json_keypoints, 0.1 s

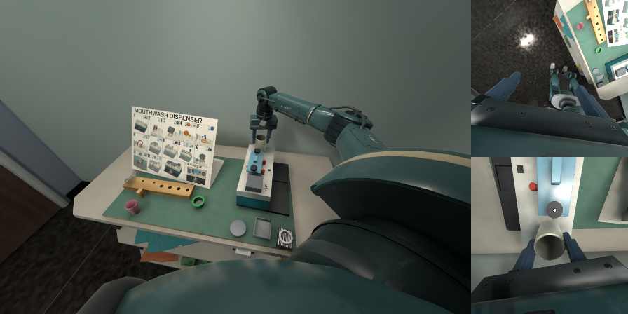R 520 -487 185, 0 0 -100, 55 84 1, 53. L 392 278 620, 0 0 -100, 0 -100 0, 110. Base. Head -35 42. Camera 98 -48 618, 61 -43 -67, -57 -82 0
{"right": {"points": [519.3, -487.9, 305.1, 499.7, -517.8, 184.9, 539.6, -457.0, 185.2]}, "left": {"points": [392.1, 278.1, 740.1, 392.3, 213.1, 620.1, 392.3, 343.1, 620.1]}, "base": [0.0, 0.0, 0.000], "head": [-0.611, 0.733]}

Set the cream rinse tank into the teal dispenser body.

{"right": {"points": [519.3, -488.0, 304.1, 495.6, -524.1, 183.8, 543.7, -450.8, 184.3]}, "left": {"points": [392.3, 278.0, 740.1, 392.4, 213.0, 620.0, 392.4, 343.0, 620.1]}, "base": [0.1, 0.1, 0.000], "head": [-0.610, 0.732]}
